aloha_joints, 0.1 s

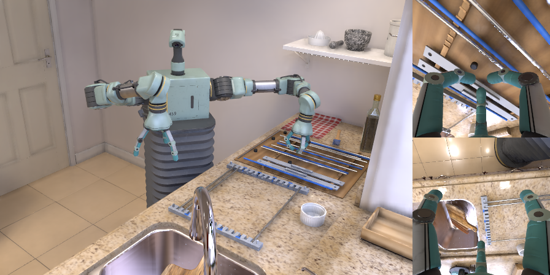R joints 109 29 -85 78 -127 135 88, 548 -176 491, 0 0 -100, -5 100 0, 142, tips 0 -82 147, 71 41 147, -71 41 147. L joints 126 88 -123 108 -114 106 92, 365 481 320, 4 -15 -99, -27 95 -16, 23, tips 0 20 133, 17 -10 133, -17 -10 132. Torso joints 369. Base. Camera 1805 -366 1128, -87 25 -42, 27 96 2
[2.203, 1.539, -2.147, 1.892, -1.995, 1.845, 1.607, 0.17, 0.000, 0.020, 0.133, 0.017, -0.010, 0.133, -0.017, -0.010, 0.132, 1.894, 0.506, -1.482, 1.359, -2.220, 2.363, 1.537, 1.00, 0.000, -0.082, 0.147, 0.071, 0.041, 0.147, -0.071, 0.041, 0.147, 0.369, 0.000, 0.000, 0.000]

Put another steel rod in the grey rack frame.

[2.208, 1.644, -2.082, 1.728, -2.122, 1.981, 1.497, 0.17, 0.000, 0.020, 0.133, 0.016, -0.010, 0.132, -0.017, -0.010, 0.132, 1.894, 0.505, -1.483, 1.358, -2.221, 2.363, 1.537, 1.00, 0.000, -0.082, 0.147, 0.071, 0.041, 0.147, -0.071, 0.041, 0.147, 0.369, 0.000, 0.000, 0.000]
